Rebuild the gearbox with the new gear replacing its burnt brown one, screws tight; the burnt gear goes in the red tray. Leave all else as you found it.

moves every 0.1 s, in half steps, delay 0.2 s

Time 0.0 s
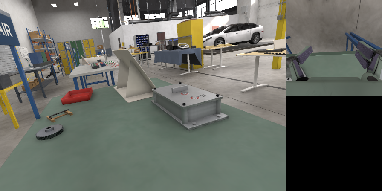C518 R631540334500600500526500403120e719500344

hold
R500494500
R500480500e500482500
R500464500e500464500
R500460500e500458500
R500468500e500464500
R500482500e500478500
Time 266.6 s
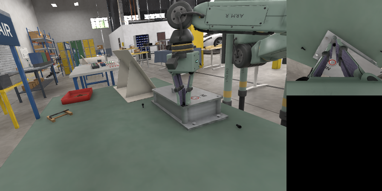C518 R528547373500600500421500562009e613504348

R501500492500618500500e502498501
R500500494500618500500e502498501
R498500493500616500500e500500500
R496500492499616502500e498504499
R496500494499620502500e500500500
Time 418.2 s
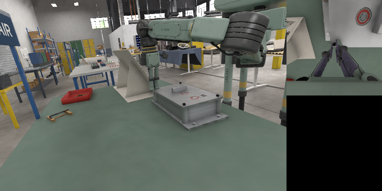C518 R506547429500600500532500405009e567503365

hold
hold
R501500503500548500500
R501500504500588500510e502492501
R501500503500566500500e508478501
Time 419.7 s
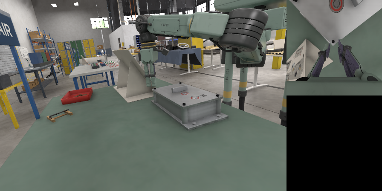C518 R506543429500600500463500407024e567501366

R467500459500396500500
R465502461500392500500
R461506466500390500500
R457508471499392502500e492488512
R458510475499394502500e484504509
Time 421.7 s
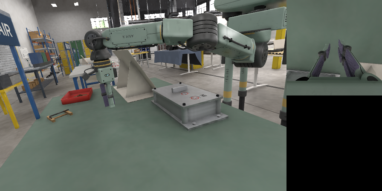C518 R458554405500600501446499584024e547498387

hold
hold
hold
hold
B502496500
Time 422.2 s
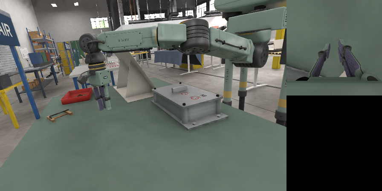C518 R454555404501600500427500568024e543501393

B505491500
B509485500
R497502501500500500500 B512479500
B515474500
B518469500
B520465500
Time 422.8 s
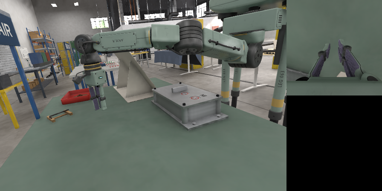C518 R447555406500600500427500569024e537501395

B521462501
B522461501
B523460500
B523460500
B522461500
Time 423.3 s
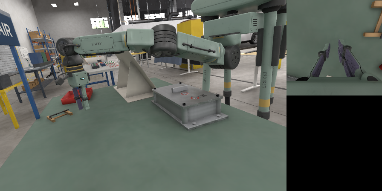C518 R429555413500600500427500568024e516501402

B521463500
B520465501
B517470501
B515474500
B512479500
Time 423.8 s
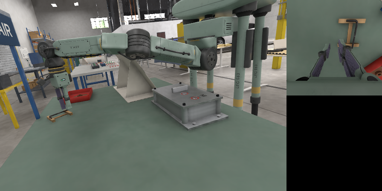C518 R405555421500600500427500568024e493501410

B508485500
B505492500
hold
hold
hold
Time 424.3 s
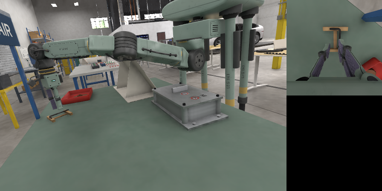C518 R392556425500600500427500568024e482501414

hold
hold
hold
R492510506500500500489
R481520513
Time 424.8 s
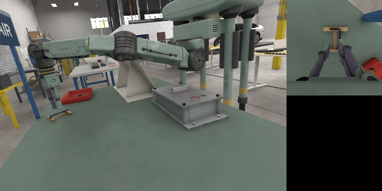C518 R392555425500600500427500568024e482501414

R478528514
R484530509
R492526504
R497522501
R499514502
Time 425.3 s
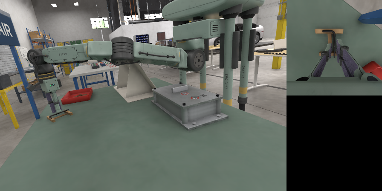C518 R388561427500600500427500568013e478505419

hold
hold
R501498498500500500487
hold
R500500500
hold
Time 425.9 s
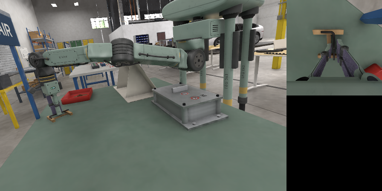C518 R388564428500600500427500568013e478506418

hold
hold
hold
hold
R500496500
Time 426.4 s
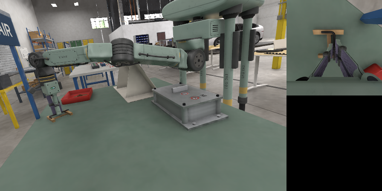C518 R388564428500600500427500568005e478506418

R500492500
R500486500
R502484501500504500500
R512488502500526500500
R525496502500548500500
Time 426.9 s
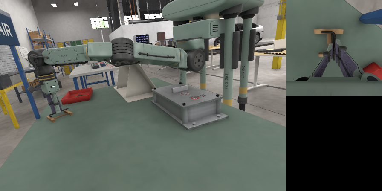C518 R388562427500600500427500569005e478506419

R532500500500564500500
R532500500500574500500
R530500500500578500500
R528500499501582498500
R526500498501590498500
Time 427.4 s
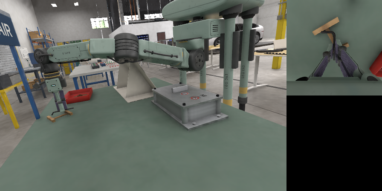C518 R395561428500600499473501596005e483503411

R524500498500592500500
R521500494500594500500
R515500493501596498500
R509500492501600498500
R503500491500596500500
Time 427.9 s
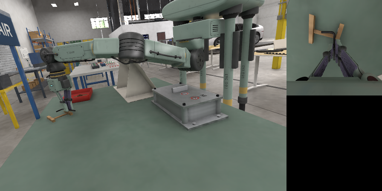C518 R402561427500600499556501583005e489503403

R499500489500596500500
R493500489500596500500
R486500491500590500500
R482500492500586500500
R479500493500582500500
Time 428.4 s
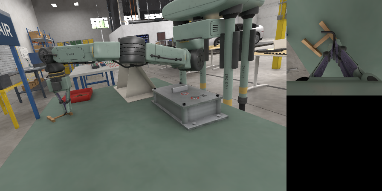C518 R402561424500600500600500507005e489506401

R475500494500576500500
R472502495499568502500
R474502495499558502500
R484504497500536500500
R494508500
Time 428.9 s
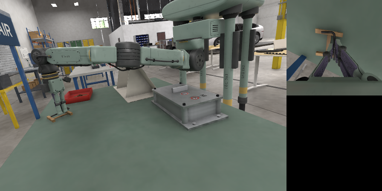C518 R395561422500600500580500440005e484509406

R498510499
R500510500499500502500
R502508501
R500506500500500500510
R500504500500500500507
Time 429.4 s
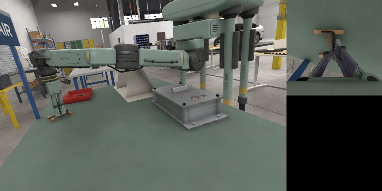C518 R394563422500600500573500432005e483511408

R500502500
hold
hold
hold
Re499486504
Re500474506
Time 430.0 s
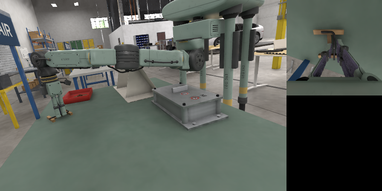C518 R394564422500600500573500432013e483511408

Re504468508
Re503468510
Re502468511
Re500472513
hold
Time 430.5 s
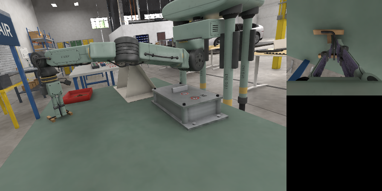C518 R394564422500600500573500432013e483505409

hold
hold
R503500499507500504500
R503500499513500513500
R501500496517500518500
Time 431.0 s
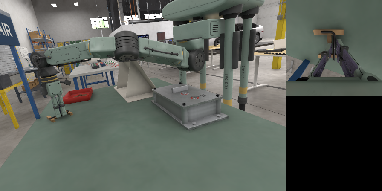C518 R394564422500600500573500432013e484501411

R501500498520500522500
R503502499524500523500
R503502499525500525500
R503502497523500525500e553514444
R503500497522500522500
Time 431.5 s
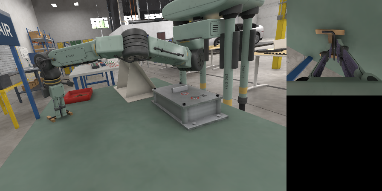C518 R394564422485598514571520433013e494501398

R503500499519500519500
R501500498516500516500
hold
hold
hold
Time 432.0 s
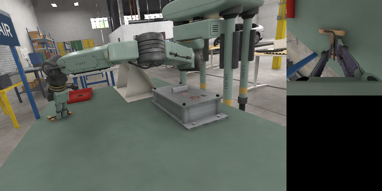C518 R395564421466588532564547440013e506507385

R500502500500500500487
hold
hold
hold
hold
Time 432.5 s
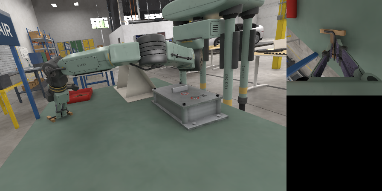C518 R395564421464587534563550441009e506507385

hold
hold
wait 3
R503500499
hold
hold
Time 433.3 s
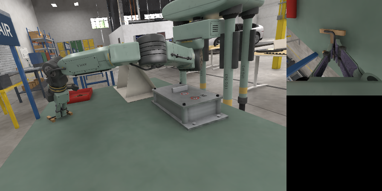C518 R395564421464587534563550441004e506507385

hold
R500480500
R500460500
R500454500
R499462502
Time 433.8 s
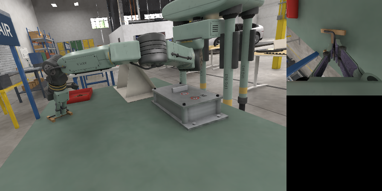C518 R395562421464587534563550441004e506506385

R500478500
hold
hold
hold
B499502500
B496506500
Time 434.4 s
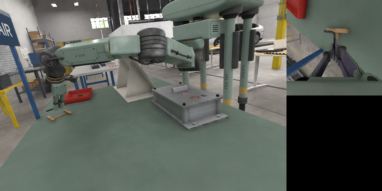C518 R395555421464587534563550441004e506503386

B493512500
B489518500
B486524500
B483529500
B481533500
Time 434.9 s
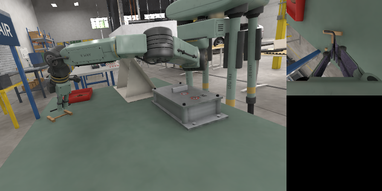C518 R402555419464587534563550441004e512503384

B479536500
B478539500
B477541500
B477540500
B477539500
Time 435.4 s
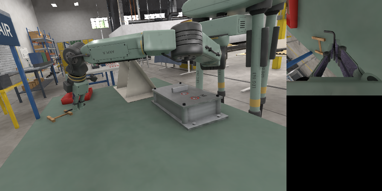C518 R423555411464587534563550441004e532503377

B477538500
B479536500
B482532500
B484528500
B487522500
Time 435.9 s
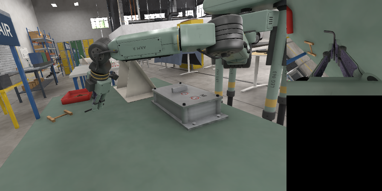C518 R446555403464587534563550441004e556503369

B490517500
B494511500
hold
hold
hold
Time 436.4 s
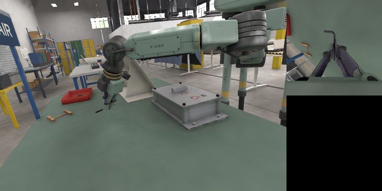C518 R457555400464587534563550441004e568503365

hold
hold
hold
hold
R500470500
R500440500499496497500
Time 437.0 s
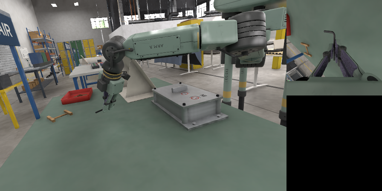C518 R456555400464587534563550441004e568503365

R503426499491482489500
R504428501484466480500e482446540
R519436506481452470500e474458544
R538448513483444464500e471470543
R555462519484440461500e471484537
